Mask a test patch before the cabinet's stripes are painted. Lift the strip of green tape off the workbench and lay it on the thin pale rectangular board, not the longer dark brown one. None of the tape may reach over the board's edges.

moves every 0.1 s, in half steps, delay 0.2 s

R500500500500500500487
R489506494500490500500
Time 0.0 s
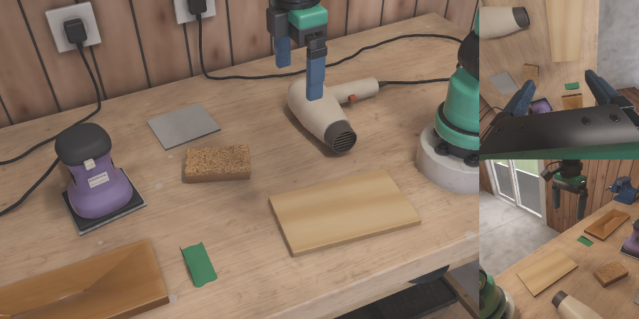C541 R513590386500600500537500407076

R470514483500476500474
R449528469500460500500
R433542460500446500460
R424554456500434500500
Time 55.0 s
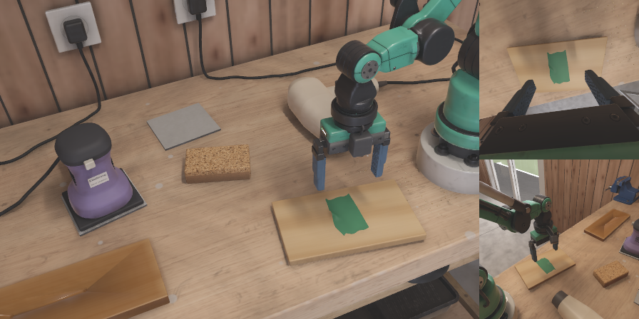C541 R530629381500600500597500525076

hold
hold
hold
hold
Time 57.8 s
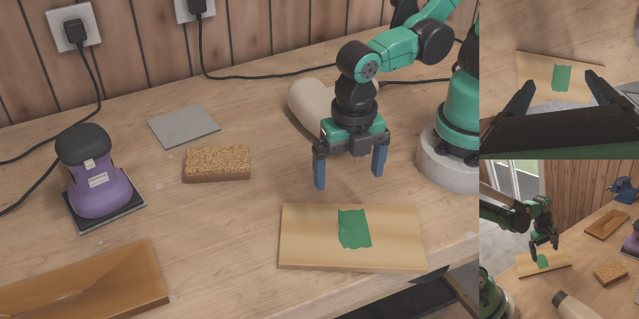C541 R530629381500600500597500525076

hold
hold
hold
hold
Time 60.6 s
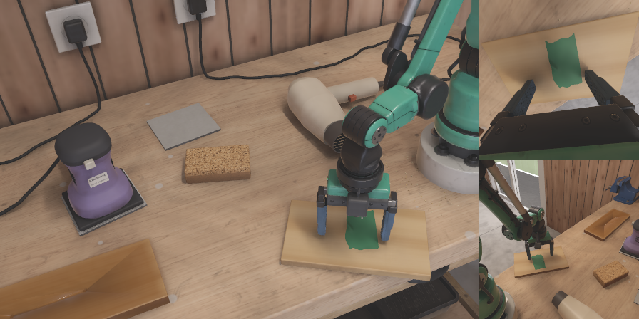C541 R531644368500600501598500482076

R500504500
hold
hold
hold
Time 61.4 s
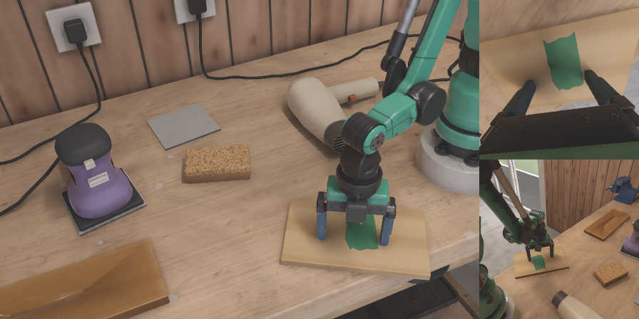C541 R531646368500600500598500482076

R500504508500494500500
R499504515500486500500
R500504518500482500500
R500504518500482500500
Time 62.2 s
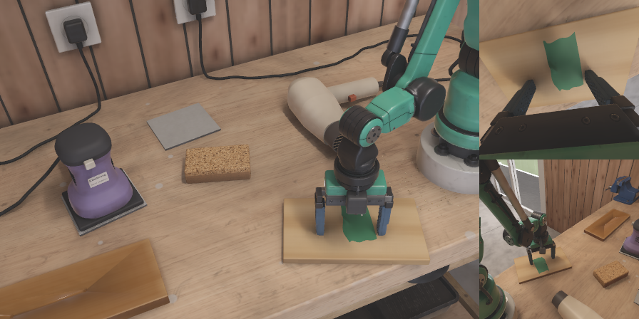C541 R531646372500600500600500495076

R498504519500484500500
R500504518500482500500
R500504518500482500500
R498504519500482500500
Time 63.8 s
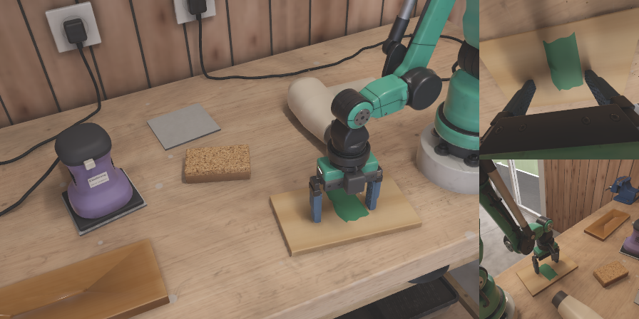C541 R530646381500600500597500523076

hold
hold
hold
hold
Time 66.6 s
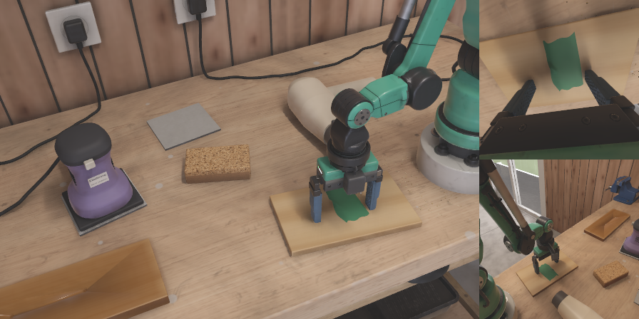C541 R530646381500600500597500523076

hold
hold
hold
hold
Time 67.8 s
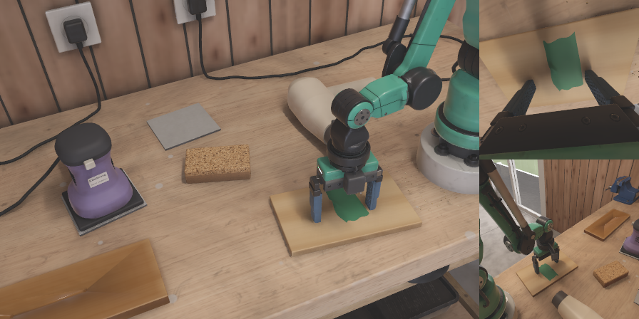C541 R530646381500600500597500523076

hold
hold
hold
hold
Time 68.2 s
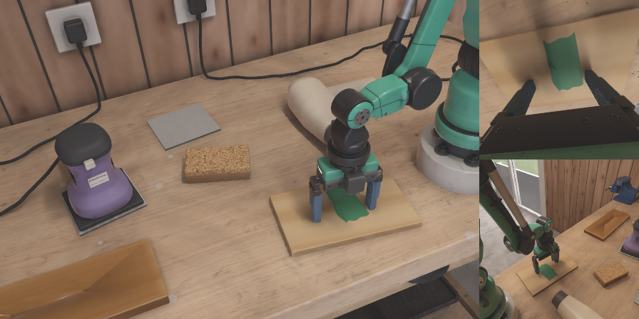C541 R530646381500600500597500523076

hold
hold
hold
hold
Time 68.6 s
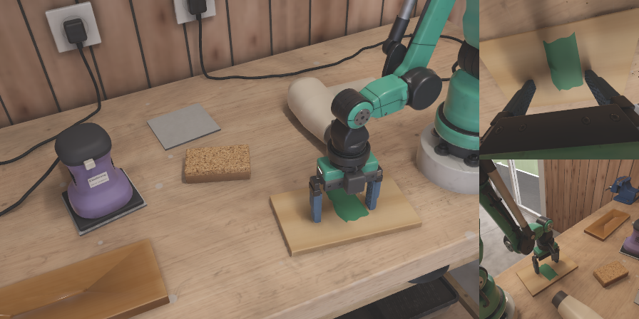C541 R530646381500600500597500523076

hold
hold
hold
hold
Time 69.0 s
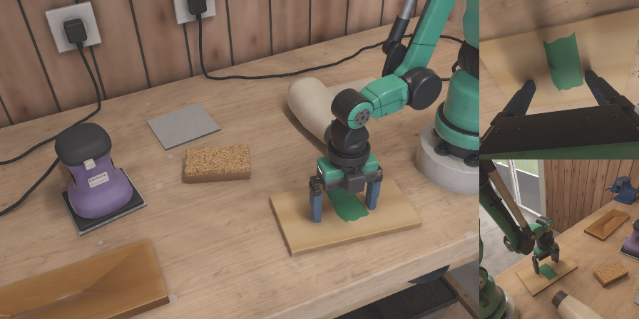C541 R530646381500600500597500523076

hold
hold
hold
hold
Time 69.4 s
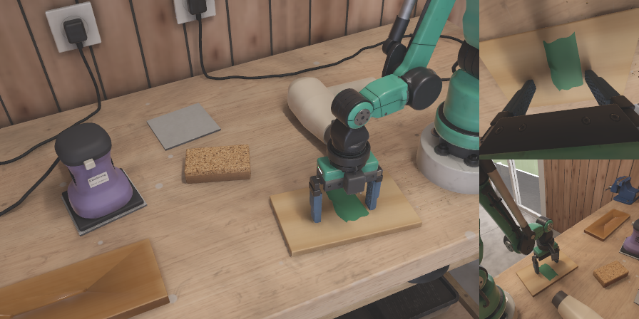C541 R530646381500600500597500523076

hold
hold
hold
hold
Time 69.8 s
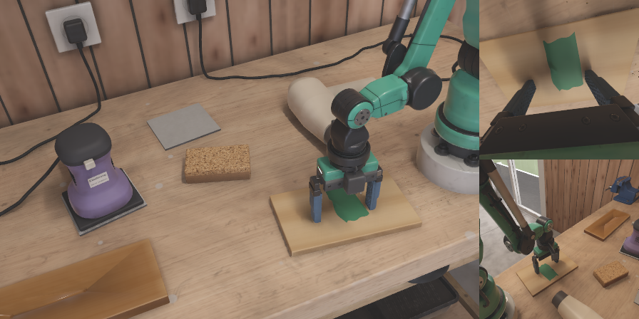C541 R530646381500600500597500523076

hold
hold
hold
hold
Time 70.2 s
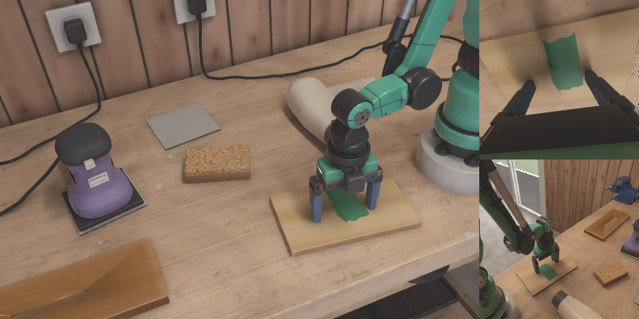C541 R530646381500600500597500523076

R500502500
hold
hold
hold
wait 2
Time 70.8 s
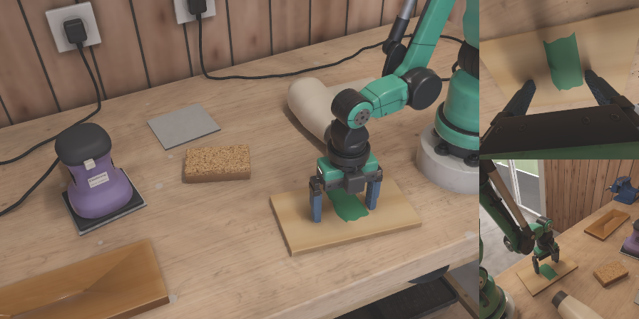C541 R530646381500600500597500524076

R500500500
hold
hold
hold
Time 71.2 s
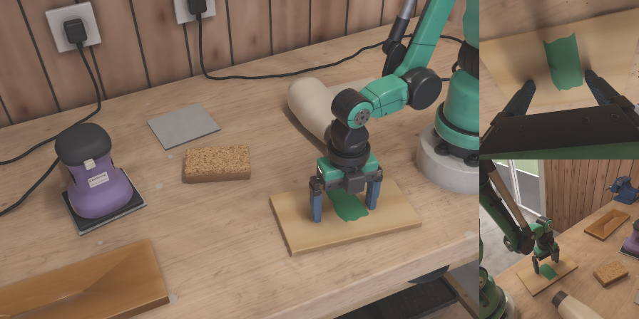C541 R530646381500600500597500524076

hold
hold
hold
hold
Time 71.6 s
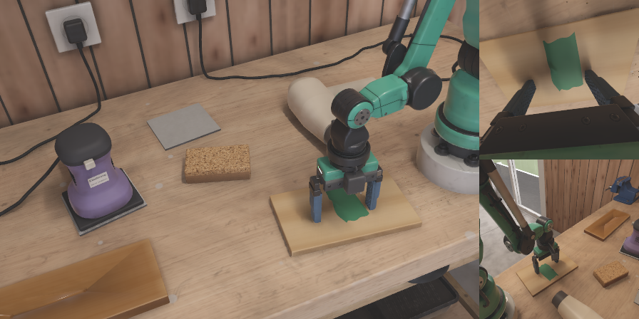C541 R530646381500600500597500524076

R500498500
hold
hold
hold
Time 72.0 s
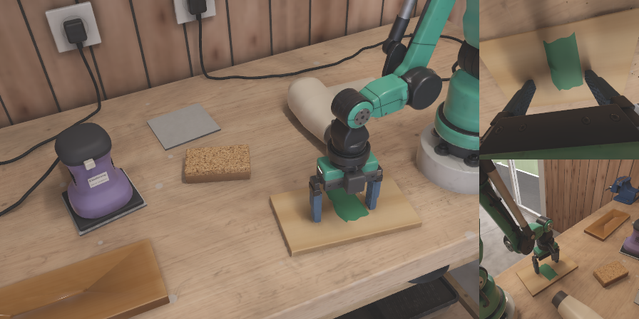C541 R530646381500600500597500524076

hold
R500498500
hold
R500498500
R500498500
R500498500
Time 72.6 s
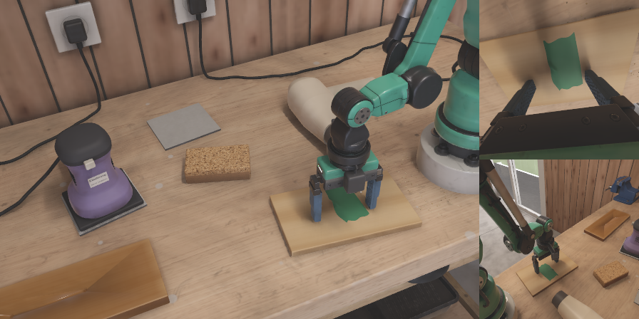C541 R530646381500600500597500524076

R500498500
R500498500
R500496500
R500498500
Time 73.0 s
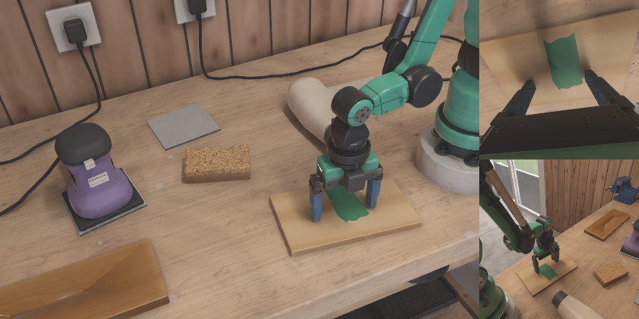C541 R530645381500600500597500524076

hold
hold
R500498500
R500496500
R500494500
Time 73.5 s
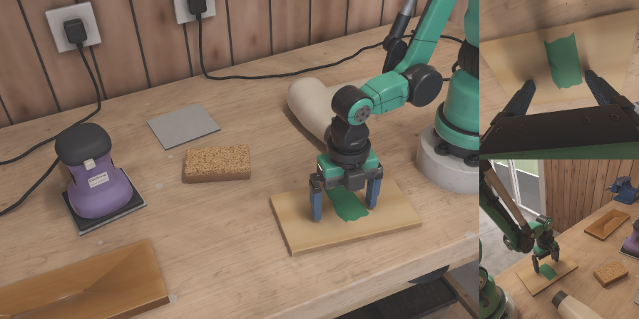C541 R530645381500600500597500524076

hold
R500496500
R500496500
R500494500
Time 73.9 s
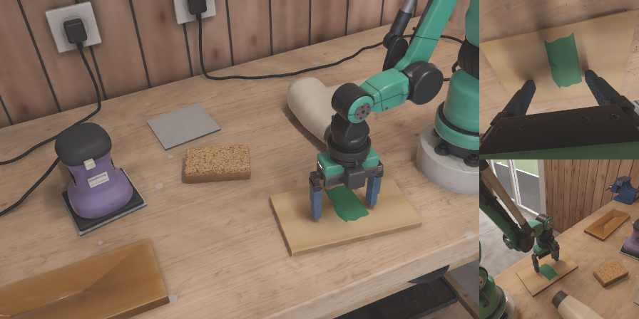C541 R530644381500600500597500524076

R500494500
hold
hold
hold
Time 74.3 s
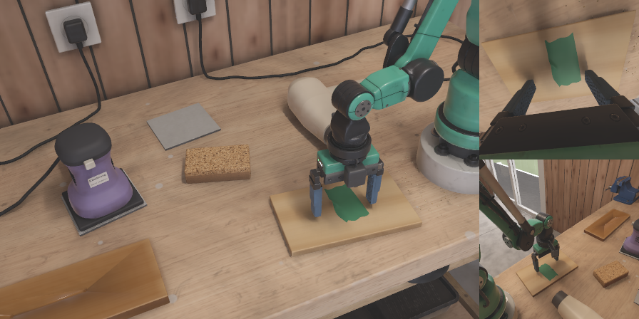C541 R530643381500600500597500524076

R500498500
R500494500
R500492500
R500490500
R500490500
R500490500
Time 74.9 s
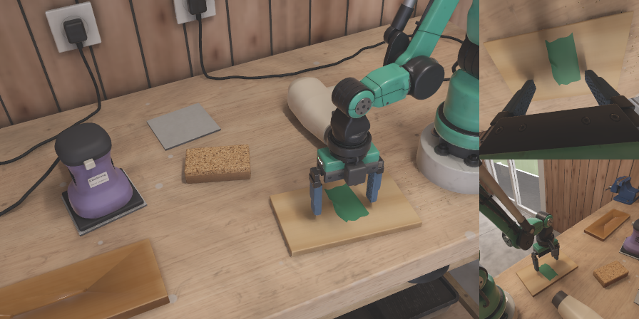C541 R530642381500600500597500524076

R500490500
R500492500
R500494500
R500498500
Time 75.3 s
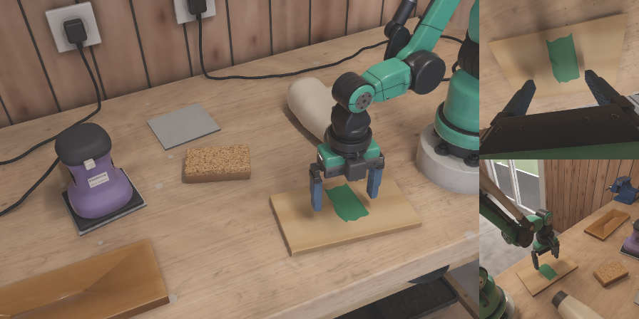C541 R530640381500600500597500524076

hold
hold
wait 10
R500496500
R500492500
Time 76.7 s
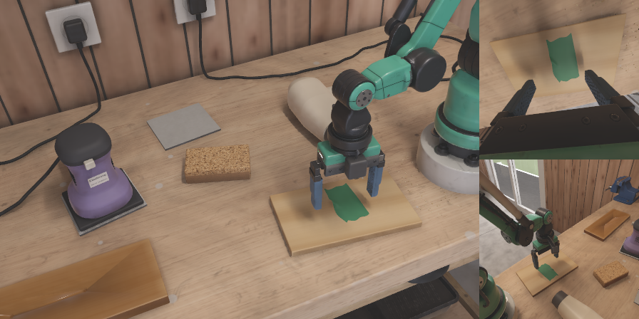C541 R530639381500600500597500524076

R500490500
R500490500
R500490500
R500490500
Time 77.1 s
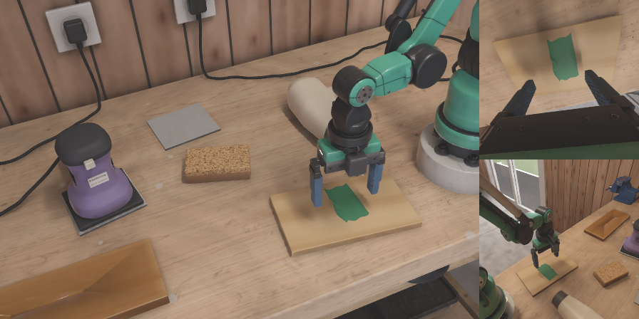C541 R530638381500600500597500524076

R500492500
R500492500
R500494500
hold
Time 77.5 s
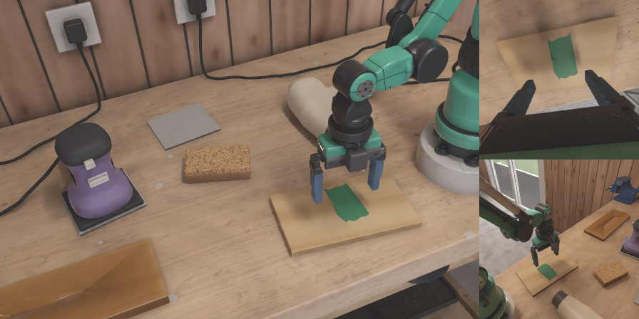C541 R530636381500600500597500524076

hold
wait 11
R500496500
R500490500
R500488500
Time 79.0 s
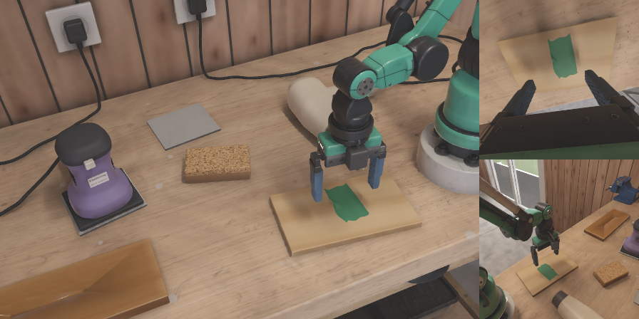C541 R530635381500600500597500524076

R500488500
R500488500
R500488500
R500488500
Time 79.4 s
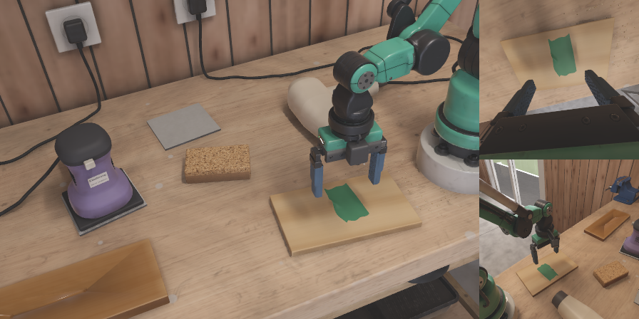C541 R530633381500600500597500524076

R500488500
hold
hold
hold
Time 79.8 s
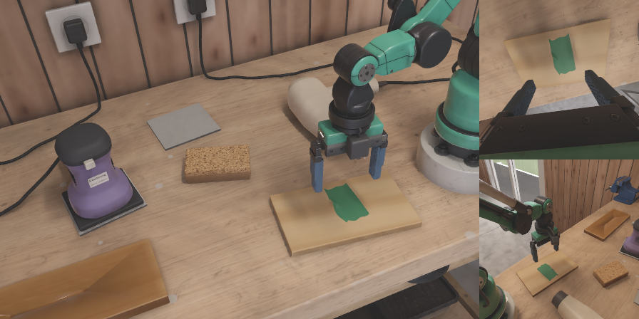C541 R530630381500600500597500524076

hold
hold
hold
hold
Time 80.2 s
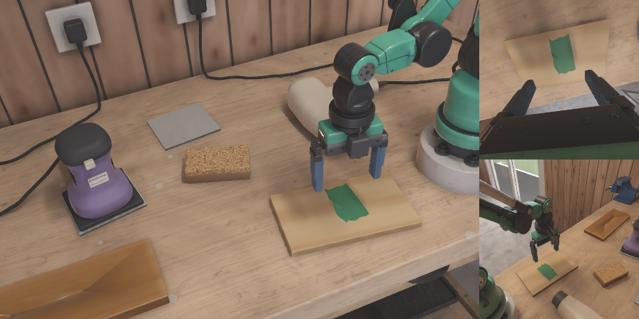C541 R530630381500600500597500524076

hold
hold
hold
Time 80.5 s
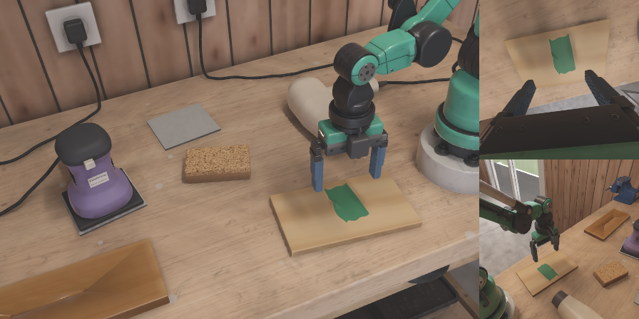C541 R530630381500600500597500524076

hold
hold
hold
hold
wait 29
done
